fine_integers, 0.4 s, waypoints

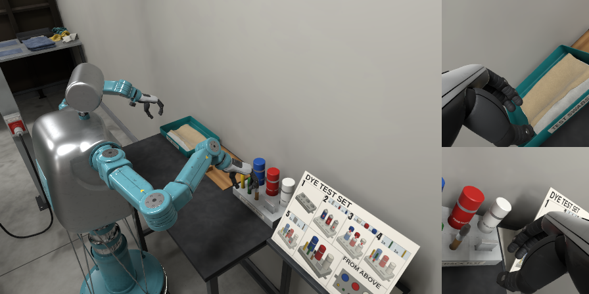R 455 -490 197, 10 -2 -100, 77 -63 9, 33, tips 15 23 125, 22 71 126, 4 71 126. L 460 230 191, 14 -1 -99, -99 9 -14, 33, tips 15 -23 124, 21 -71 125, 4 -71 125. Base. Camera -149 -1219 1038, 47 67 -57, 80 -60 -4
45515,-48957,19677,27851,13165,1239,3269,1484,2302,12454,2166,7060,12559,417,7082,12553,45952,22993,19117,-20530,22488,-1543,3279,1492,-2288,12413,2096,-7056,12516,437,-7078,12491,0,0,0

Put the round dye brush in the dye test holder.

41263,-50751,20323,27528,14174,1187,3328,1498,2282,12456,2163,7066,12557,416,7076,12556,45953,22993,19124,-20527,22480,-1536,3306,1486,-2300,12413,2070,-7046,12523,439,-7072,12495,-2,20,0
